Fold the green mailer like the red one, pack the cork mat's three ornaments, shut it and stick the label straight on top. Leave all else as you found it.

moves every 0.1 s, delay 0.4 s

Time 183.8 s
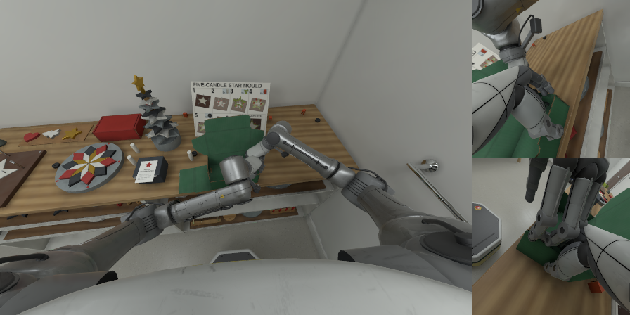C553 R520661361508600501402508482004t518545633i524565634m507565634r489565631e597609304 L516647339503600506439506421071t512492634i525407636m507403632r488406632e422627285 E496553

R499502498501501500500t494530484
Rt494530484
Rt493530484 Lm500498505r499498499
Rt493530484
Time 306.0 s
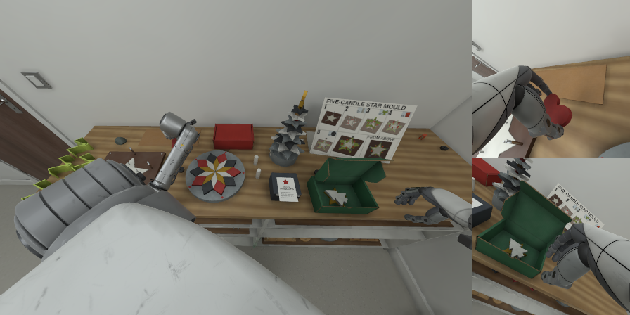C551 R630617298501599514506486599029t515528634i524574636m506574635r488574631e635578178 L424640395499600509565508424045t512492634i517411636m507452568r489454560e414632297 E536551

L547499473501512499500t503471497e513507488
L547499473501511499500t503471497e514507490
L547499473501511500500t504471497e516506491
L548499473501511500500t504471497e516506492
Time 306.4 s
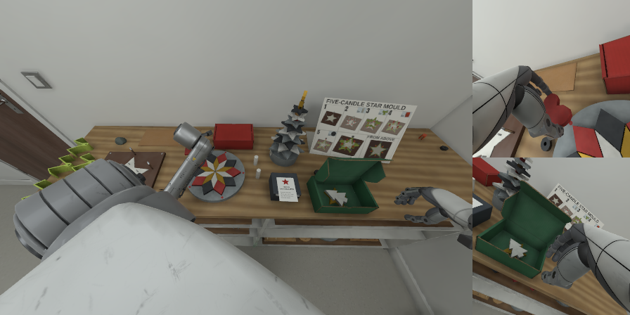C551 R630618298501599514506486599029t515528634i524574636m506574635r488574631e635578178 L444639384499599511552510415045t512492634i517411636m507452568r489454560e419635290 E536551

L548499473501511500500t504471497e517505493
L547499473501511500500t504471497e518505494
L547499473501512500500t504471497e518505495
L547499473501512499500t504471497e519505496
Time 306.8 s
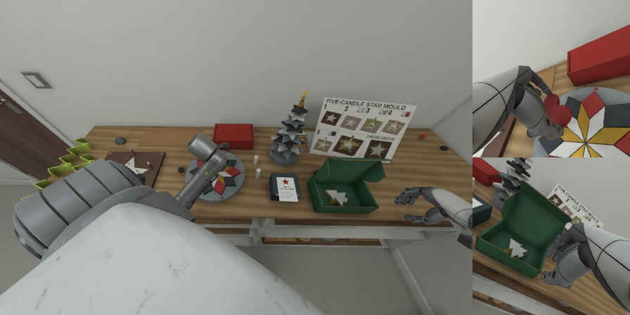C551 R630618298501599514506486599029t515528634i524574636m506574635r488574631e635578178 L463639373500599513537512408045t512492634i517411636m507452568r489454560e425638285 E536551

L547499473501511499500t504471497e521504496
L547499473501511500500t504471497e522503497
L547499473501511500500t504471497e522502498
L547498473501511500500t504471497e523502499
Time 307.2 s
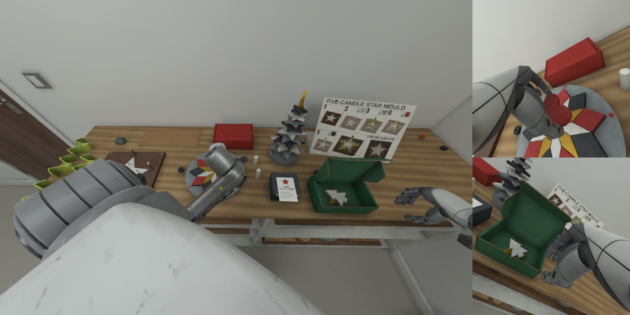C551 R630618298501599514506486599029t515528634i524574636m506574635r488574631e634578178 L483638361501599516522515404045t512492634i517411636m507452568r489454560e431640282 E536551

L546498473501512500500t504471497e524502499
L546499473501512500500e524502499
L546498474501511499500e525501500
L546498474501511500500e526500500
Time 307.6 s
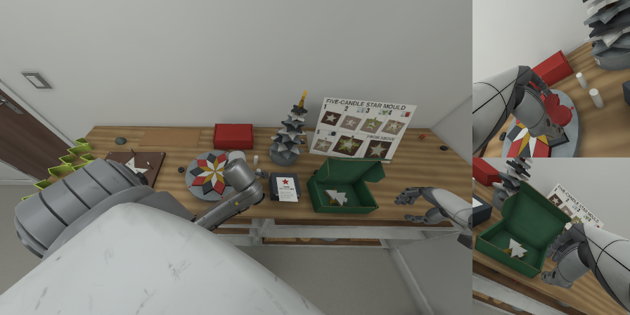C551 R630618298501599514506486599029t515528634i524574636m506574635r488574631e634578178 L503638350503598517507517402045t512492634i517411636m507452568r489454560e440641280 E536551

L545498473501511500500e527499500
L545498473501511500500e527498500
L545498473501511500500e527497500
L546498474501512500500e527496503
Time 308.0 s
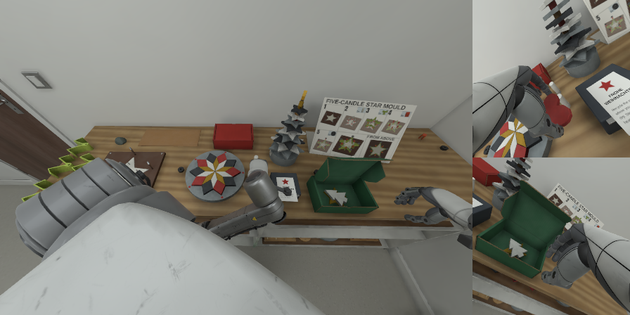C551 R630618298501599514506486599029t515528634i524574636m506574635r488574631e634578178 L524637339505598519491519402045t512492634i517411636m507452568r489454560e450642280 E536551

L546498474501512499500e526495516
L546498473501511499500e526493527
L545498474501511500500e529490529
L545498476500511500500e532486533
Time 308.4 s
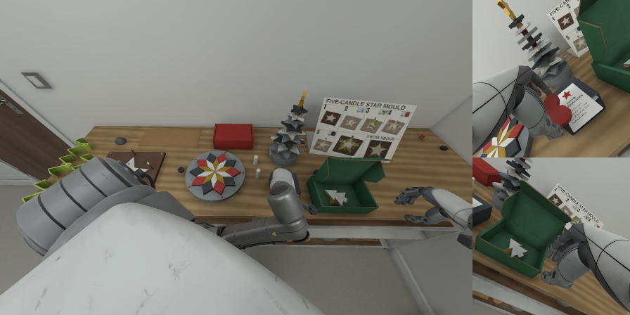C551 R629618298501599514506486599029t515528634i524574636m506574635r488574631e634578178 L543637327507598520475521406045t512492634i517411636m507452568r489454560e461641280 E536551

L547498479500510500500e536481538
L549498486500508500500e540475541
L551499496499505500500e543470541
L551500505498503500500e544465539
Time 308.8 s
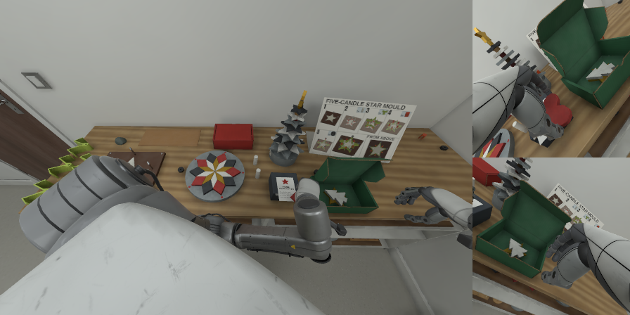C551 R629618298501599514506486599029t515528634i524574636m506574635r488574631e634578178 L563636316510597521460524411045t512492634i517411636m507452568r489454560e473638288 E536551

L551500511e543461536
L549501517496501501500e540457534
L544504525494500502500e535457530
L535510533491500503500e525466521
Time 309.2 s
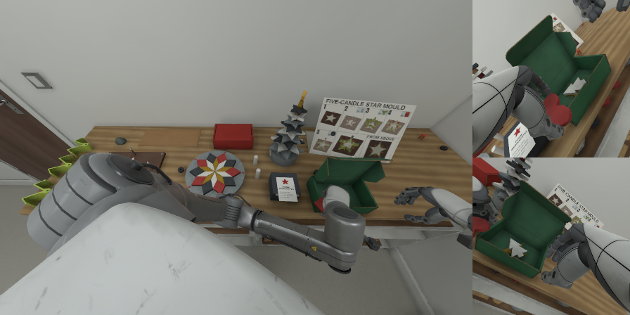C551 R629618298501599514507486599029t515528634i524574636m506574635r488574631e634578178 L585637310511597521450524417045t512492634i517411636m507452568r489454560e490628304 E536551

L523518539489500505500e515478513
L511527534489500505500e507489506
L504533522491500503500e503496502
L500532510494500502500e502496503
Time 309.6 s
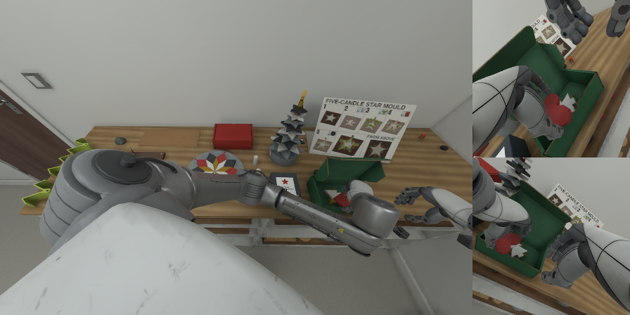C551 R629618298501599514506486599029t515528634i524574636m506574635r488574631e634578178 L605639317508598516449518416045t512492634i517411636m507452568r489454560e506611318 E536551

L499524504e502496504
L498513502
L498505500
L498500500
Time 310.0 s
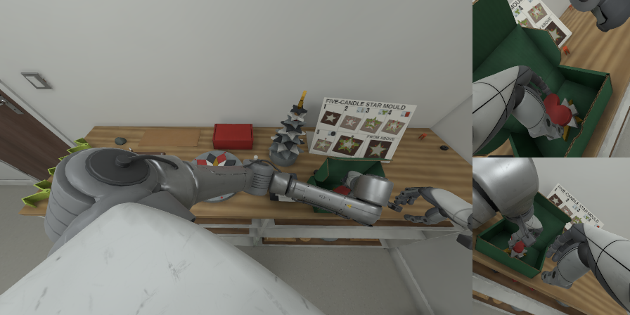C551 R629618298501599514506486599029t515528634i524574636m506574635r488574631e634578178 L612650329500600502448502415045t512492634i517411636m507452568r489454560e510605321 E536551

hold
hold
hold
hold
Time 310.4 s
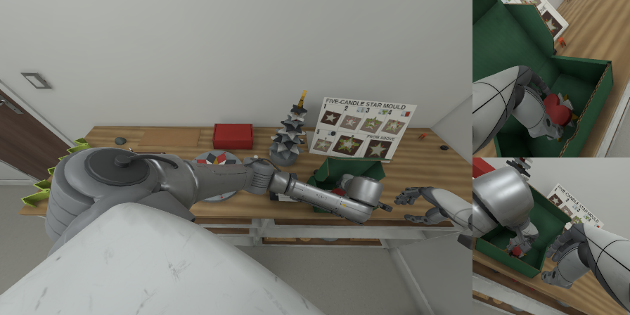C551 R629617298501599514506486599029t515528634i524574636m506574635r488574631e634578178 L612657330499600500448500415045t512492634i517411636m507452568r489454560e510605322 E536551

L497498501
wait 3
Lt503485500i501515499
L499499500t500501500i500501500
Li500499500
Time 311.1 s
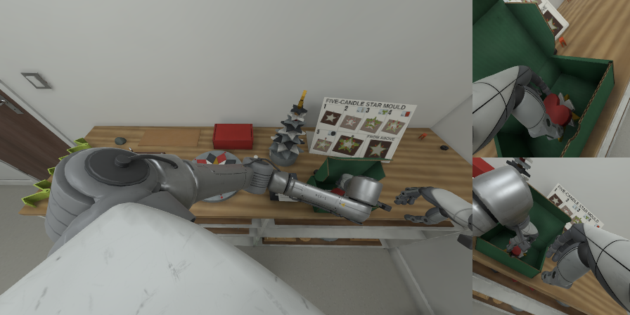C551 R629617298501599514506486599029t515528634i524574636m506574635r488574631e634578178 L612657330500600500448500415045t512492634i517411636m507452568r489454560e510605322 E536551

hold
Lt500499500i500499500
Lt500501500i500499500
Lt499504500i500495500m500500501r500500501
Lt499509500i500488500m500501506r500502505
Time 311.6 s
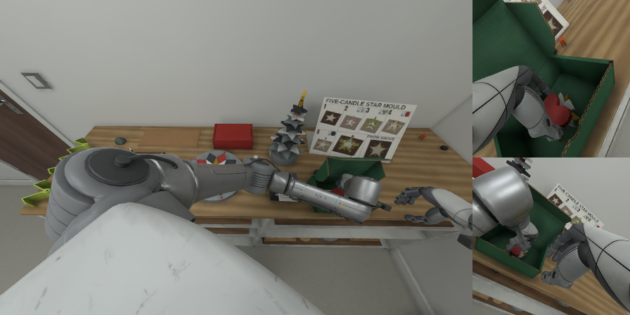C551 R629617298501599514506486599029t515528634i524574636m506574635r488574631e634578178 L612657330500600500448500415048t511494634i517410636m507452568r489454560e510605322 E536551

Lt499507500i500491500r500501506
Lt500502500m500500507r500501506
Lm500500506r500501506
Lt501497500m500500505
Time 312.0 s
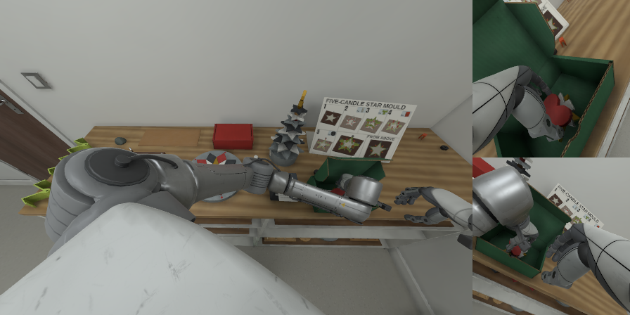C551 R629617298501599514506486599029t515528634i524574636m506574635r488574631e634578178 L612657330500600500448500415050t511496634i517407636m507452568r489454560e510605322 E536551

Lr500501503
Lt500499500m499500502
Lr500500501
Lm500500501e501503494
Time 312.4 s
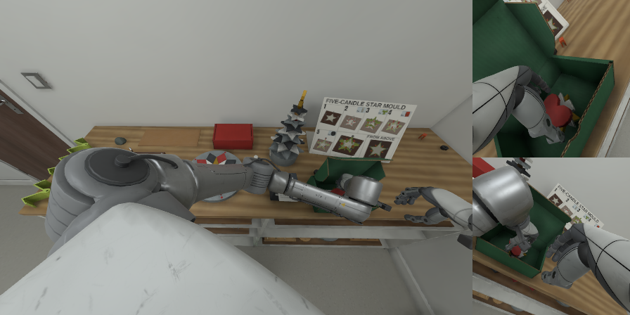C551 R629617298501599514506486599029t515528634i524574636m506574635r488574631e634578178 L612657330500600500448500415060t510501634i517398636m507453577r489456568e510605322 E536551

Le500511483
Le500517475
Le501517471
Le502514473
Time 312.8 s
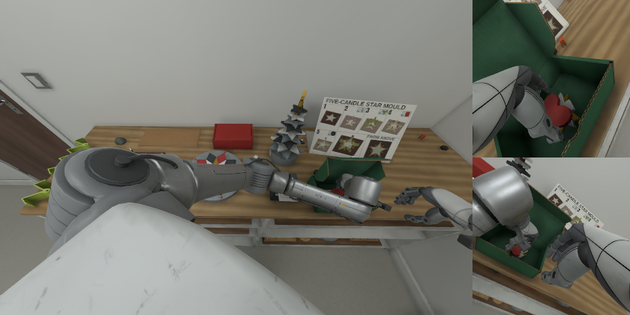C551 R629617298501599514506486599029t515528634i524574636m506574635r488574631e634578178 L612657330500600500448500415058t510499634i517398636m506453580r489457571e510605322 E536551

hold
hold
hold
hold
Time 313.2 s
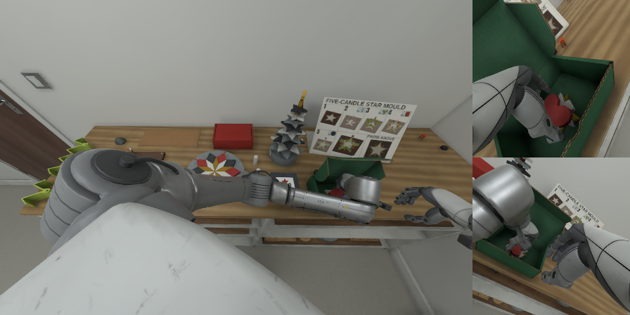C551 R629617298501599514506486599029t515528634i524574636m506574635r488574631e634578178 L612657330500600499448499415058t510499634i517398636m507453580r489456571e510611313 E536551

hold
L498477497502500499500e502491512
L497457492504500497500e501483527
L493455480508500495500e500482530
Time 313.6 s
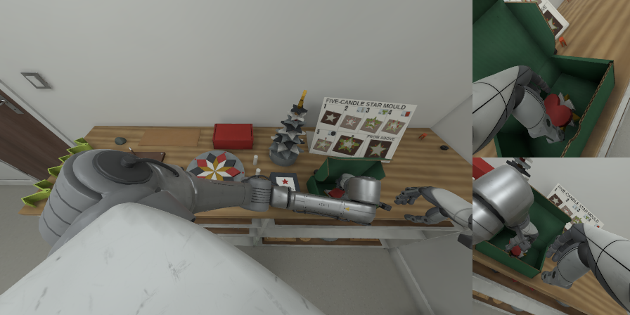C551 R629617298501599514506486599029t515528634i524574636m506574635r488574631e634578178 L612657330500600500448499415058t510499634i517398636m507453580r489456571e510613310 E536551

R497497502t500498500i500501500m500501500r500501500 L487464469510500494500e498486524
R495485513501499504500t499495500i500505500m500504500r500505500 L477474464510500494500e493497513
R493472526502497508500t499492500i500508500m500508500r500508500 L468482466508500496500e487508504
R492465533502497509500 L458489475504500498500e479515502
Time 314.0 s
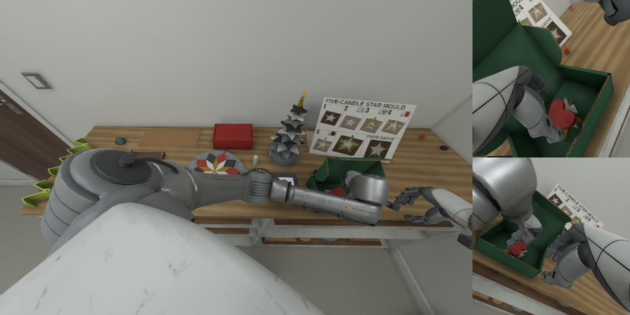C551 R629618298501599514506486599029t515528634i524574636m506574635r488574631e634578178 L612649329502600503448503415058t510499634i517398636m507453580r489456571e509610315 E536551

R491464535502497509500 L451492484e473516505
R490466535502497510500 L448493492e470514508
R490468535503496510500 L448493498499500502500e469512510
R490472538503496511500 L449491505e467509513
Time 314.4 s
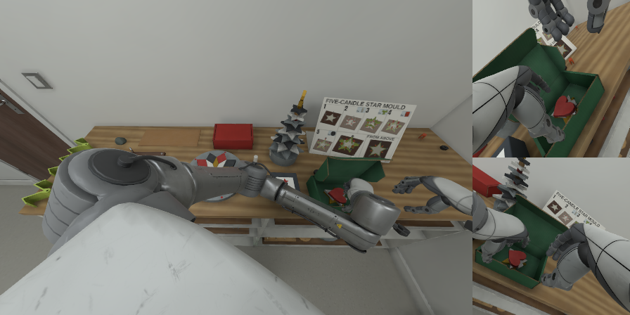C551 R627610306493598516505484599041t514522634i524580636m506580636r488580631e636576184 L602636315511598518449521417058t510499634i517398636m507453580r489456571e505609322 E536551

R490479541503496512500 L450490511498499502500e465506516
R489487544503496512500 L450489515498499502500
R489493546503496512500 L450489516498500502500
R488496546504496513500 L450489516498500502500e461501515
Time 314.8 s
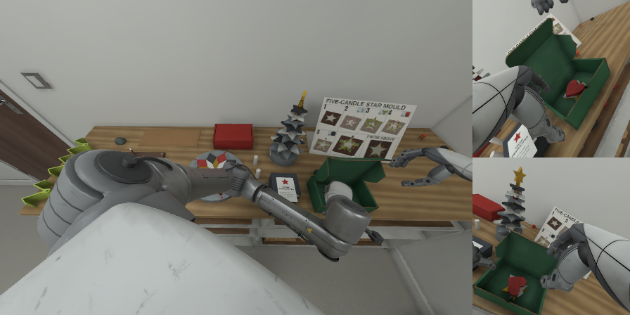C551 R623596321477596518502482598046t514520634i525582636m506582636r488582631e640573199 L581633312511598517449521417058t510499634i517398636m507453580r489456571e492616325 E536551

R489498543504497512500 L450489515498500502500e459509503
R492499526502498507500 L450489515498500502500e457523480
R496499508 L453490514499499502500e460527468
L469493508e476517478
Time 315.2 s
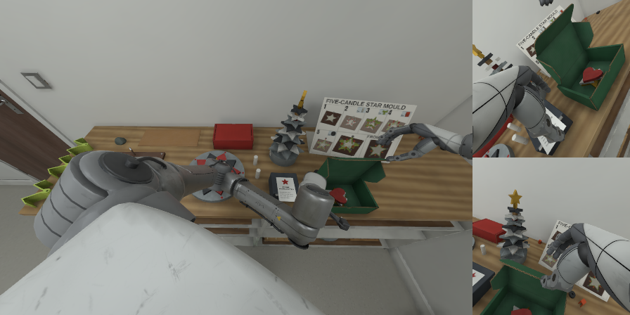C551 R618591340459589519499479598046t514520634i524582636m506582636r488582631e638574218 L560629318510598514448517416058t510499634i517398636m507453580r489456571e476618331 E536551

R500499497501501500500
L498500501
hold
hold
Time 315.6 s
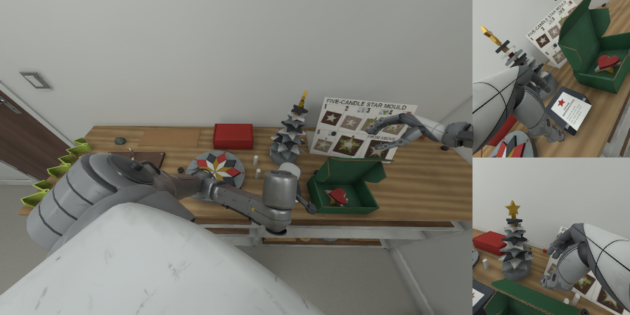C551 R616591349450584520498476597046t514520634i525582636m506582636r488582631e636576229 L541625323508599512448514416058t510499634i517398636m507453580r489456571e459626325 E536551

hold
R497498498 L498499498
L498499498e501502496
L499499498
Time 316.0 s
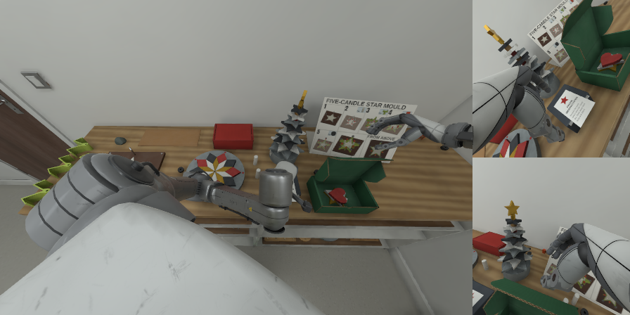C551 R616591349450584521499476597046t514520634i525582636m506582636r488582631e635577229 L540625324507599512448514415058t510499634i517398636m507453580r489456571e456627324 E536551

R499499500
hold
hold
R498498499 E492500
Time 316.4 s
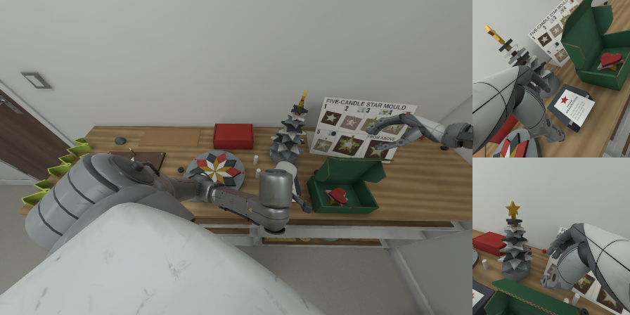C551 R616590349450584521499476597046t514520634i525582636m506582636r488582631e636577229 L540624324507599512449514415058t510499634i517398636m507453580r489456571e457628323 E536551

E469498
E435495
E402492
E381491
E376490
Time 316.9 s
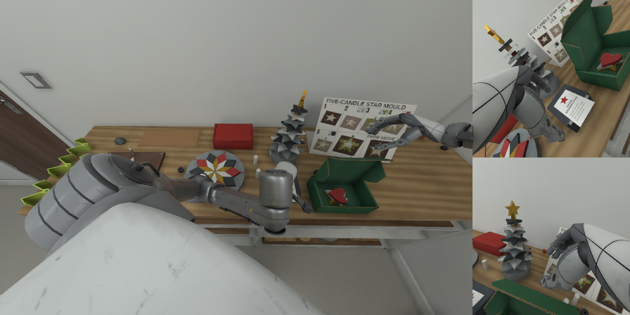C551 R615590350450584520499476597046t514520634i525582636m506582636r488582631e635577230 L540624324507599512449514415058t510499634i517398636m507453580r489456571e456628322 E536551

E390492
E419494
hold
hold
